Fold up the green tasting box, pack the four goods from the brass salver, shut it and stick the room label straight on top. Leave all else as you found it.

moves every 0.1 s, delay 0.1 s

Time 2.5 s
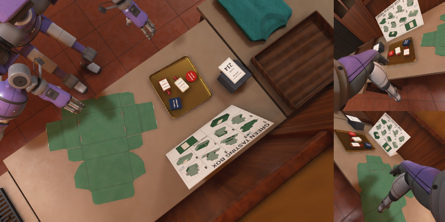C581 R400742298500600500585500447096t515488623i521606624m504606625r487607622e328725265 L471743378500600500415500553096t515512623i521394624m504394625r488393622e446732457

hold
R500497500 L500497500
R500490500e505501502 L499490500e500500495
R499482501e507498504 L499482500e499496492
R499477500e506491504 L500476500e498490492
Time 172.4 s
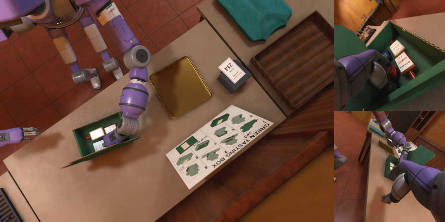C581 R348760263517598503597483518058t515511624i524583626m506583625r490540566e277717314 L439789257507599484593500538055t515488624i524418625m507418625r490457556e470738343

Li500495500m500496500
Lt500502500i500495500
hold
R501500499499499500500 L500499500
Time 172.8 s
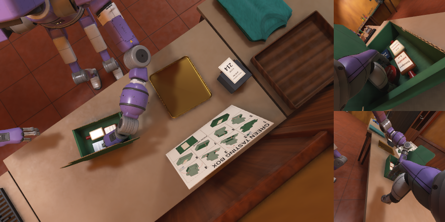C581 R348760263517598503597483518058t515511624i524583626m506583625r490540566e277717314 L439790257507599484593500538062t515491624i524414625m507414625r490457556e470738343

R507498492495495498500 L499489501
R514495485491490496500 L498477503i500501500
R517494481489488496500 L497462505t500501500i500503500m500501500r500502504
R517495481488488496500 L496452508r500501505
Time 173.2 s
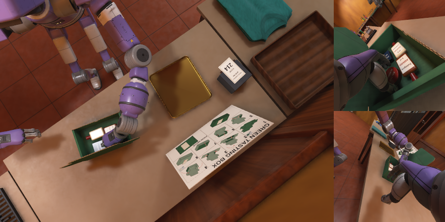C581 R351759260520598498595481526058t515511624i524583626m506583625r490540566e280720312 L439785257507598484593500538064t515491624i524412625m507414625r490457556e471737343

R516495481488488495500 L502451512497503500500r500501505
R516494481488488495500 L511457516493508500500r500501505e523486514
R517494481489488496500 L522470518491511499500r500501505
R517495481489488496500 L529480517489513499500
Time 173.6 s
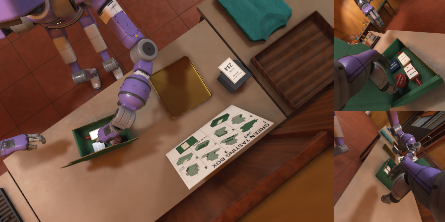C581 R359756251528595485587481546058t515511624i524583626m506583625r490540566e288724305 L440765262506597479594501533063t515492624i524414625m507415625r490459562e479731347

R516496482488488496500 L533486516488514499500
R514496483488488495500 L536487514488515499500
R514495483488488495500 L537488512488515499500
R514496482488488496500 L536489508488515499500
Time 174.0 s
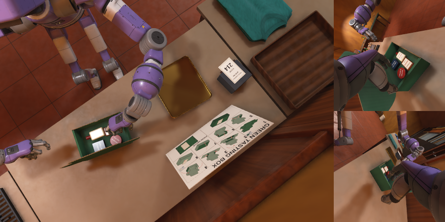C581 R366754243538589476575485564058t515511624i524583626m506583625r490540566e298727298 L454757269502592461599503512063t515492624i524415625m507415625r490459566e488730357

R515496482488488496500 L533492505488514498500
R516496481488487495500 L532494502488514498500
R517495480488487495500e527491486 L532495498488514498500
R517495479489488496500 L532494493488514498500
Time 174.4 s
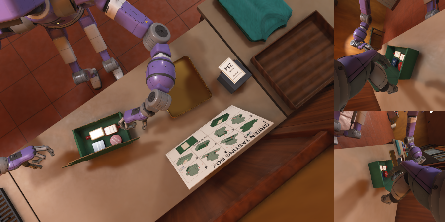C581 R373752234549581469561493579058t515511624i524583626m506583625r490540566e308726293 L468753270493583445600501490063t515492624i524415625m507415625r490459566e491729361

R518494476488488496500 L534493489488515498500
R518495477489490496500 L532493487489513498500
R512497486493494498500 L520495491492508498500
L507498497497503499500
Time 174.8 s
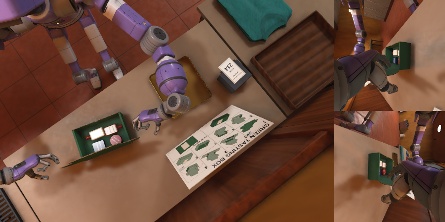C581 R381749225560572466546504589058t515511624i524583626m506583625r490540566e323720286 L482750266482573434595496470063t515492624i524415625m507415625r490459566e488724354

R499499500499500500500
hold
R503500501 L497501499t500498500i500502500m500502500
R516501507 L483501493t500494500i500504500m500503500
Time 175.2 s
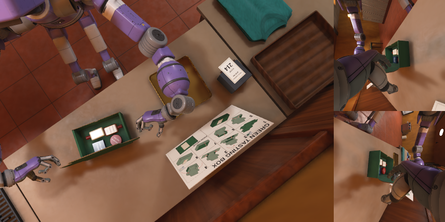C581 R382749224561571465544506590058t515511624i524583626m506583625r490540566e325719286 L483749265481571432594495467063t515492624i524415625m507415625r490459566e488722352

R531500514500501500500 L468500486500501500500t500498500i500502500m500502500e494504495
R537500518 L461500483t500493500i500504500m500504500
R536501518500502499500 L461500483t500501500i500499500m500499500
R528503515500506498500 L467502487499497501500m500499500
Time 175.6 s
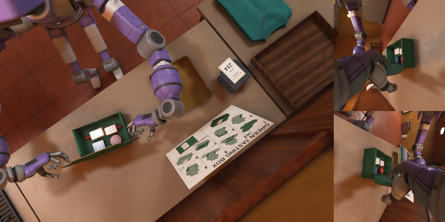C581 R393749229561571465545506589058t515511624i524583626m506583625r490540566e325723287 L472749260480571433594495467055t515488625i524418625m507418625r490459566e485724350

R517505511500511496500e483516509 L475504492497493502500
R508507508499514494500e475517512 L484507497495488503500
R503508506499515493500 L492507501494485504500
R501509505499516493500 L496509503495484504500
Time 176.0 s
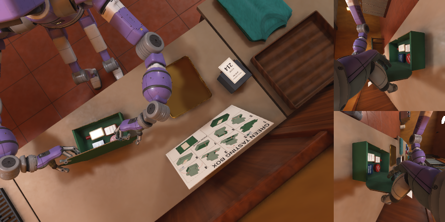C581 R401751233558568455558504581059t515510624i524583626m506583625r490540566e320730290 L461751256486568428597496477058t515490624i524417625m507417625r490459565e485730353

R501510504499516494500r500500501 L496511502496483503500r500501501
R502510505499517497500t501502501 L495511502497482502500r500501502
R503508505500517499500t502503501r500500502 L494509502498483502500
R503503506500517499500 L493504503499482501500t502496500e507502516
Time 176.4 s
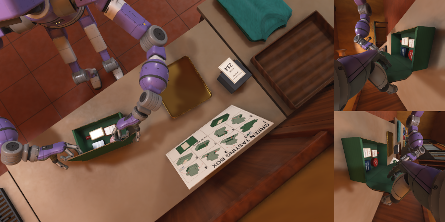C581 R401753235551562440576501565061t514508624i524583626m506583625r490540565e310736296 L460753258502563422600499502061t514492624i524417625m507417625r490460565e488737363

R502502507500517500500t502505501r500500501 L493502504500482500500
R503501508500518500500 L492502503500482500500t502495500
R505501508500518500500t501502500m500499500 L492502502500482500500
R505501507500518500500t500506500i499497500m500497500r500500498 L491501502500481500500
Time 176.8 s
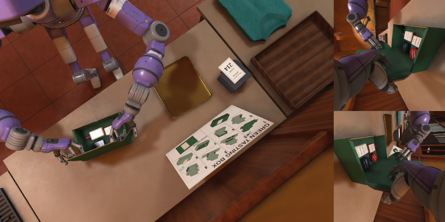C581 R402753238534562430590500544059t515510625i524583626m506583625r490540567e305736299 L458754259522562425596500528059t515491624i524417625m507417625r490460567e490738369

R506501506500518500500t500512499i499494500m500494499r500500497 L490501501500481500500
R507501507500518500500t500499500i500501500m500501500r500499500 L489501500500481500500t501497501m499498501
R507501508500517500500r500500501 L489500500500482500500
R505500504500512501500t500493500 L493500500500488499500
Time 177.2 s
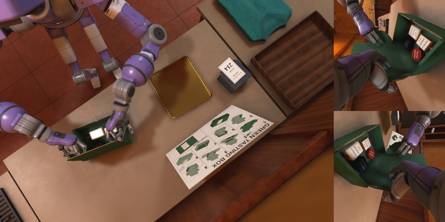C581 R404753241516562423598499520049t515516625i523580626m506580625r490540565e308740300 L454754260541562433585500552057t515489624i524417625m507418625r490460567e486743367

Rt500497499 Lt501499500
hold
R500500500 L500500500m500499500
hold
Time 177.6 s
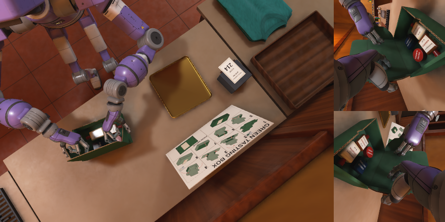C581 R405753242508562422600500510060t515508624i524583626m506583625r490540566e311743300 L453754261548562438580500560057t516488625i524417625m506416626r490460567e483745365

Rt501502500 Lt500500499
R499500500i500498500m500498500 Lt499500500i500503500m500502500
R498500502499499500500t500502501i500495500m500495500 L500500502500501500500t499501500i500505500m500505500
R496500504498498499500m500495500 L499501506499502500500i500505500
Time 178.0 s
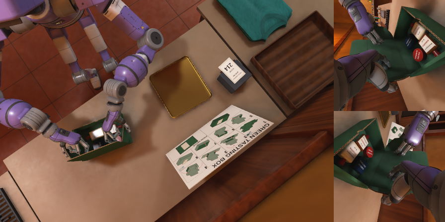C581 R404753242507562422600500510060t515508624i524583626m506583625r490540566e311743300 L453754261548562438580500561057t516489624i524417625m506416626r490460567e483745365

R496501505498497499500i500495500m500495500 L499501507498503500500i500505500m500505500
R497501506499497500500t500501500i500495500m500495500 L499501506498503499500i500505500m500506500
R499501506499497500500t501500500i500494500m500495500 L498501505499503499500i500505500m500506500
R499502505499497499500i500494500m500495500 L497501504499503499500i500505500m500506500
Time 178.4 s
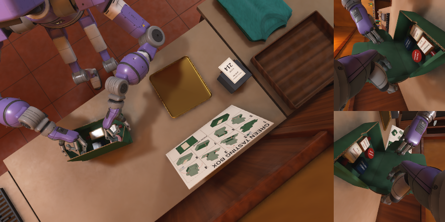C581 R403753244511560421599499514053t515508625i524576626m506576625r490540566e308743301 L452754263545560434582501557052t515490624i524424625m506423626r490460567e485746368

R499501505498497499500i500494500m500495500 L497501504499503499500i500505500m500506500
R499501505498497500500t500501500i500494500m500495500 L497501504498503500500i500504500m500506500
R499501505498497500500t500501500i500494500m500495500 L497501504498503500500i500504500m500506500
R499501504499497499500i500494500m500495500 L497501504499503499500i500504500m500506500
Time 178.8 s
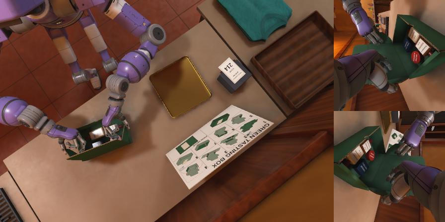C581 R403754246515558420598499518047t515507625i524569626m506570625r490540566e305743303 L451754265543559431585501553045t515491624i524430625m506431626r490460567e486746370

R499501504499497499500i500494500m500495500 L498501504499503499500i500504500m500506500
R500501504498497500500i500494500m500495500 L498501503499503499500i500505500m500506500
R500501504498497500500i500494500m500495500 L497501503499503499500i500505500m500506499
R500501504499497500500i500493500m500495500 L497501503498503499500i500505500m500506499
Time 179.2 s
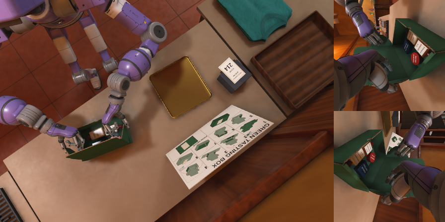C581 R403754248519556420597499523040t515507624i524561626m506563625r490540566e303742304 L450755266540557428587501549039t515491624i524436625m506439626r490460567e487745373

R500501503499497500500i500493500m500495500 L498501502498503499500i500505500m500505500
R500501503498497499500i500493499m500495500 L498501502499503499500i500505500m500504500
R499501502498498499500m500495500 L499501502499502500500i500505500m500505500
R497501502m500495500 L501501503498501500500i500505500
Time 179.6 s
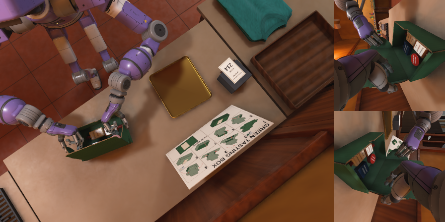C581 R403755249524554419596499527033t515507624i524552626m506557625r490540566e301742304 L449755267538555425589501545032t514491624i524442625m506446625r490460567e488745374

R497501501499500500500t501508500m500499499 L502501503i500505500
R498501501498500500500t501522498i498493497m499494496r500500498 L501501503499500499500t501489500i499503499m500502499r500500499
R499501501498500499500t503537492i496486493m499488492r500500497 L500501502499500499500t502471495i497509495m499509494r500500497
R499501501t504545484i494482490m499483489r500500497 L500501501498500499500t504456487i496515491m499516489
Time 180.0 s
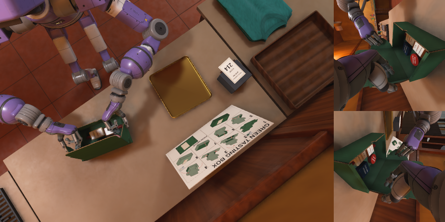C581 R402755250525552418596499528021t515515624i523548624m506552624r490540565e300742305 L449755268537553424590501544025t514489625i524448625m506450625r490460566e489745376

R500501501499500499500t504533486i496489493m499488492r500500497 L500501501t505458483i496516491m499516489r500500497
R500501502t504533485i493486492m498486494r500500497 L499501501499500500500t504467485i498511495m499516491r500500497
R500501501499500500500t505533485i494484492m498485494r500500497 L499501501499500500500i496513495m498519489r500500497
Rt505535483i494484491m498484492r500501497 Lt504466484i495515494r500500497
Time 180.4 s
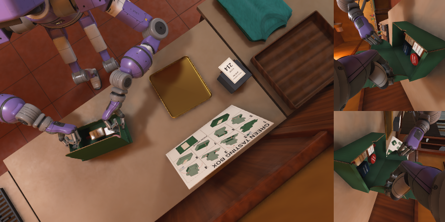C581 R402755250525551418596498529000t515531622i522542622m505544620r490540561e299742306 L449756268537551422590501544000t515468622i521457621m505455621r490460562e489746377

Rt506537482r500501497 Lt505463482i495515492r500500497
Lt505461481i495513492r500499497
Rt506539481i495487492r500501498
hold
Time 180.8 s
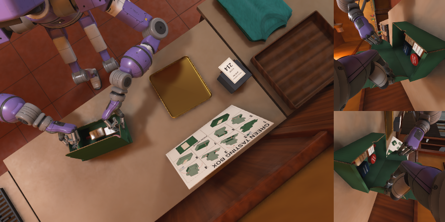C581 R402755250525550417596499529000t515529623i521540622m505542621r490541557e299742307 L449756269537550422590501544000t515471623i521460622m506458622r490459558e489746378

R504503501498499499500 L497503498498500499500t506461480i495512493r500499499
R509505503495499498500 L493505497495501498500
R507507504493499497500 L492507499493501497500
R503509505492500496500 L495508502491501497500i494514492m497517488r500499499
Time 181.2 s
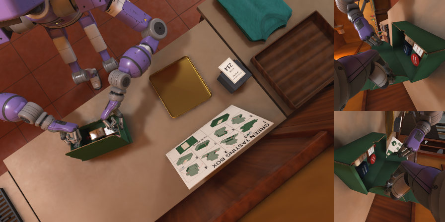C581 R404756251527545415595499530000t515529623i521541622m505541622r490542556e300744307 L447756268538546419590501543000t516470623i522459622m506458622r490458557e487748378

R500511506489500495500 L496511505488500496500
R498513508486500494500 L496513507486500495500
R497515508485500494500 L497515508485500494500
R496515507485500494500 L498515508484500494500
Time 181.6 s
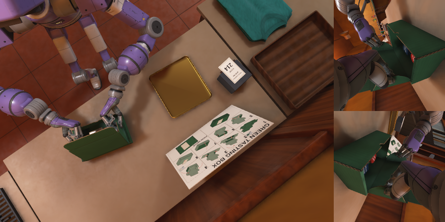C581 R403760254530528409595497530000t515529623i521541622m505541622r490542556e298752315 L445760271540529413591503542000t516470623i522459622m506458623r490457556e483755385

R496516506484500494500 L499516507484500494500
R496515505485500494500 L500515506485500494500
R497512503490500496500t505537482i494485491m498485490r500501499 L500512505490500496500
hold
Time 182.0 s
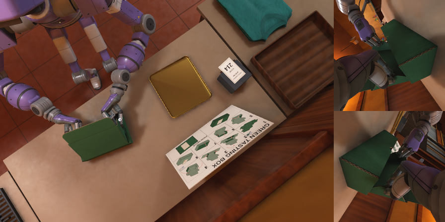C581 R401765257531506405595496531000t515530623i522541622m505541622r490542556e299763330 L445765274541506409591504541000t516470623i522459622m506458623r490457556e473765396

R500502499499500499500 Lt505461481m497517486r500499500
R500501499
Rm498485488
Rt504532487i495488493m498488491
Rt501513497i498496498m499495497
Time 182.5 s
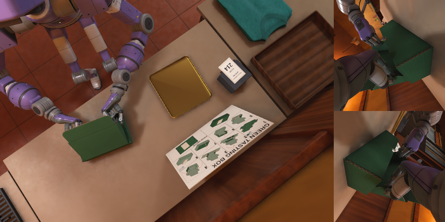C581 R401765257531504405595496531000t515529623i522541622m505541622r490543555e300765333 L445765274541504409591504541000t516470623i522459622m506458623r490457556e471767397

Rt500499500i500501500m500500501
Rm500501500
Rt500500499i501502501m500502500
Rt501500499i501503501m500503500
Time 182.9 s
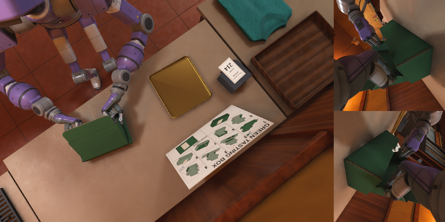C581 R401765257531504405595496531001t515526623i521542622m506542623r490543555e300765333 L445765274541504409591504541000t516470623i522459622m506458623r490456556e471767397

Rt501497499i501506501m500507500r500499501
Rt501493501i502517502m500519502r500499505
Rt500488501i502525503m500521502r500498507
Rt500489501i501522500m500519502r500498507
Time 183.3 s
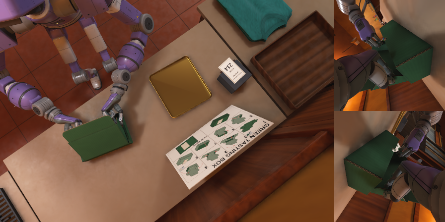C581 R401765256531504405595495531014t515521623i522548625m506551623r490542557e300765333 L445765274541504409591504541000t516470623i522459622m506458623r490456556e471767397

Rt500497501i500513500m500511501r500499505 Lm497518485
Rt500504501i500506500
R499500502t500507500r500500502
R492499515t500506500
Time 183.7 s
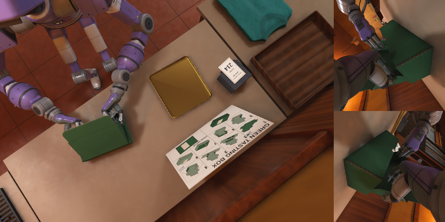C581 R401765257531504405595495531041t515514625i523570625m506570625r490541565e300765333 L445765274541504409591504541000t516470623i522459622m506458623r490456556e471767397

R482497528t500505500
R471493521505499502500t500504500
R464489506510497504500
R474491497508497503500
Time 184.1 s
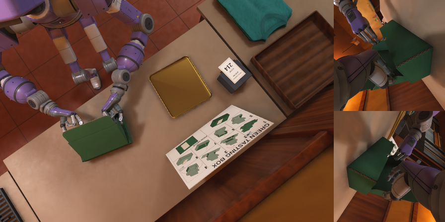C581 R394764265532507405595496532035t515521624i523571625m506571625r490540566e292762339 L445765274541504409591504541000t516470623i522459622m506458623r490456556e471767397

hold
hold
hold
hold
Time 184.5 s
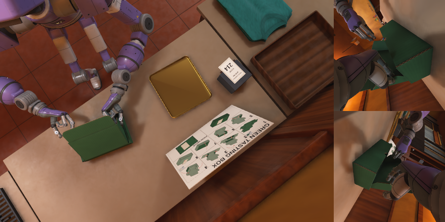C581 R388762264534514407594496534034t515522624i523571625m506571625r490540566e283752335 L445765274541504409591504541000t516470623i522459622m506458623r490456556e471767397

hold
hold
R500500499
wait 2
R500500500
Lt506462481m497519484
R494495495504500502500t500495500i500506500m500506500
R483485485511498504500t500489500i500511500m500511500
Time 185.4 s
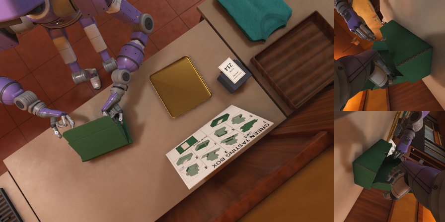C581 R388762264534514407594496534034t515522624i523571625m506571625r490540566e283752335 L445765274541504409591504541000t516470623i522459622m506458623r490456556e471767397

R480473477515497504500t500486500i500514500m500514500
R489462475517499503500e487435461
R499455476516502502500e501455468
R507453479515502502500e510472472
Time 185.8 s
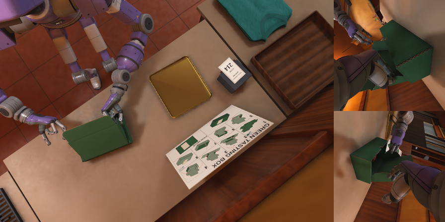C581 R382752256535533412594494535061t515509624i524585626m506585625r490540566e276729321 L445765274541504409591504541000t516470623i522459622m506459622r490456556e471767397

R511450480515502501500e517484472
R515448481516502500500
R519452487514502499500
R531462500509503495500
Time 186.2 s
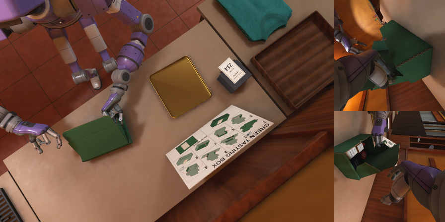C581 R385732247530553421595488529064t515507624i524586625m506586625r490540566e283721309 L445765274541504409591504541000t516470623i522459622m506459623r490456556e471767397

R541477514504505492500
R546488523499505490500
R546494527497505489500
R546497529497505488500
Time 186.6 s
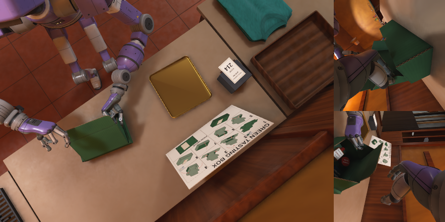C581 R401721252531556423595477522064t515507624i524586625m506586625r490540566e297726298 L445765274541504409591504542000t516470623i522459622m506459622r490456556e471767397

R545497529496505489500
R546497529496506489500
R544497528496506489500
R542500528496505489500 Lt506462482m497520483
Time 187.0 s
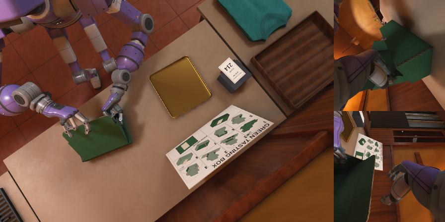C581 R421719264534547418591462516064t515507624i524586625m506586625r490540566e319741296 L445765274541504409591504542000t516470623i522459622m506459622r490456556e471767397

R538504526496504490500
R532510523496503491500
R524514518496502493500
R512516510497501496500
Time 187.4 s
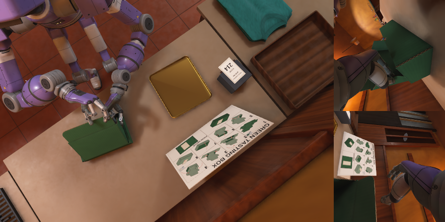C581 R438720275535538414586450513064t515507624i524586625m506586625r490540566e339755303 L445765274541504409591504542000t516471623i522459622m505459622r490456556e471767397

R503516504500501498500
R498515502502502498500
R497515503505502496500
R497514502510502496500t504497500
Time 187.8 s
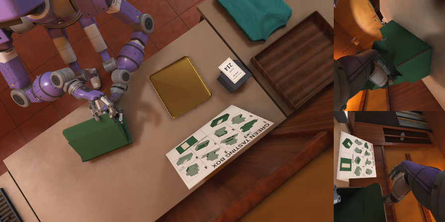C581 R441726278534535413583446511062t512509624i524586625m506586625r490540566e341761310 L445766274541505409591504541000t516471623i522459622m505459622r490456556e471767397

R496513500514503498500e503504506
R496513499517503500500t506496500
R497511497518503502500t506495500
R498508495519504502500t506495500e511493493
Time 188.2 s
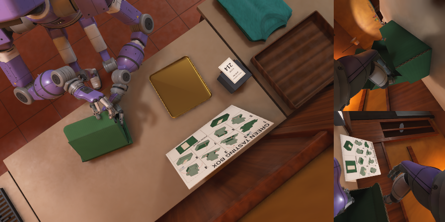C581 R439731279532549419582442497061t513510624i524586625m506586625r490540566e343764313 L445766274541504409591504541000t516471623i522459622m505459622r490456556e471767397

R499507493519506501500t506494500e509487486
R500506492518507500500t506493500e509485485
R500507491519507500500t506492500e508484485
R500507491519507500500t505492500e505482483
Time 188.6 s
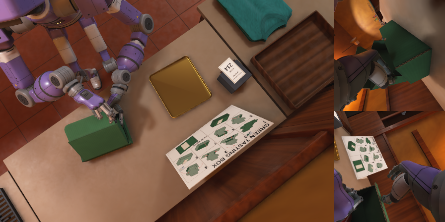C581 R439734278526570433581447476061t514510624i524586625m506586625r490540566e348759308 L445766274541504409591504541000t516471623i522459622m505459622r490456556e471767397

R500508491519507501500t506492500e506482485
R500508492518505504500t505492500e505480484
R500507492518504505500e504475481
R500507492518505506500e504475483
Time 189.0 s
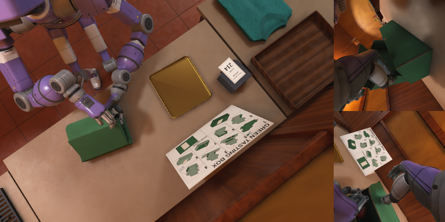C581 R439737275519586452579458456064t516508624i524586625m506586625r490540566e351751301 L445766274541504409591504541000t516471623i522459622m505459622r490456556e471767397

R500507493519505506500e505476485
R500508494519504506500t502494500e505478488
R499508494518504506500e504480489
R499508494518504506500t501496500e502476488
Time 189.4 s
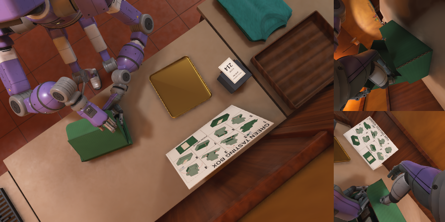C581 R439740273509597475578478442066t518505624i524586625m506586625r490540566e353741295 L445766274541504409591504541000t516471623i522459622m505459622r490456556e471767397

R499509494518504507500t500497500e501476489
R499508494518504506500t499499500e502479492 Lt504462482m497520482
R498508495517504505500e501482493
R498505497510502503500t498501500
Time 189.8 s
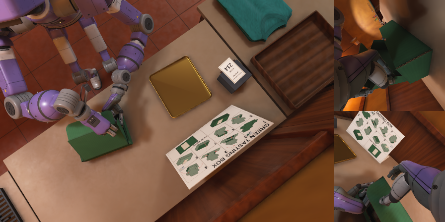C581 R439743272499600501575502434068t518503624i524586625m506586625r490540566e355731291 L445766274541504409591504541000t516471623i522459622m505459622r490456556e471767397

hold
Rt498502500
Rt498503500
R498502499 Lt503471490i496509495m498515488
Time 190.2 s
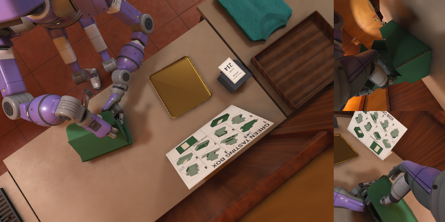C581 R438744271496599510574510433067t516504624i524586625m506586625r490540566e356728289 L445766274541504409591504541000t516471623i522459622m505459622r490456556e471767397

Rt499503500 Lt501491498i499503499m499505497
Rt499503500 Lt500501500i500499500m500499500
Rt498503501 L500499500i500499500
Rt498503501 Lt499501499i500499500m500498499
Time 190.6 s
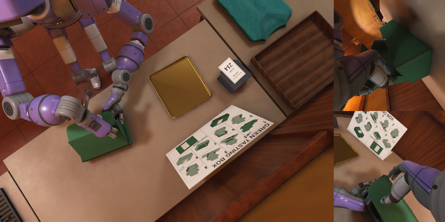C581 R438744271496599510574510433066t516506624i524586625m506586625r490540566e356728289 L445765274541504409591504541000t517473624i522459622m506458623r490456556e471767397

Rt498503500 Lt499501499i500498501m500498500
Rt498504500 Lt499503500i501491502m500491501r500501502
Lt499508501i502483502m500479503r500502505
R499500499500500500500 Li502481502m500480502r500503507
